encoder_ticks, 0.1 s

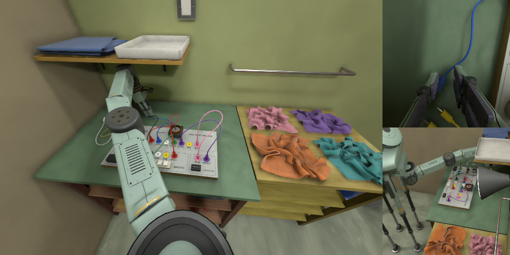R joints -27 97 89 25 75 99 99, 908 122 50, -4 -22 -98, -99 16 0, 26. Torso joints 559. Base. Camera 238 -15 513, 71 -13 -69, -18 -98 0
1743,3155,3059,2330,2905,3179,3174,26,559,0,0,2048

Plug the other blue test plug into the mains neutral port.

1743,3170,3102,2402,2964,3152,3269,26,559,0,0,2048
